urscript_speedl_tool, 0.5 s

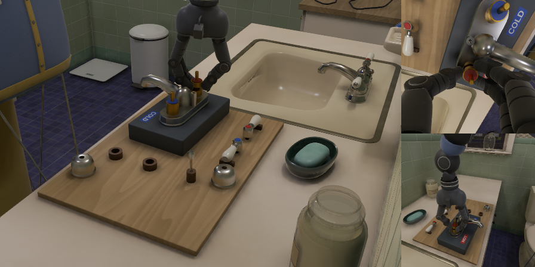R 7 439 952, -4 100 2, -98 -4 17, 15, tips 0 -19 176, 15 19 178, -15 19 178. Camera 543, 1 52 86, 100 -3 0

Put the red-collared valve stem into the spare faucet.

speedl(in_tool([0.002, 0.001, 0.008, 0.00, -0.03, 0.81]), a=5)
rq_move(255)
set_thumb([0.000, 0.000, 0.000])
set_index([0.000, 0.000, 0.000])
set_middle([0.000, 0.000, 0.000])
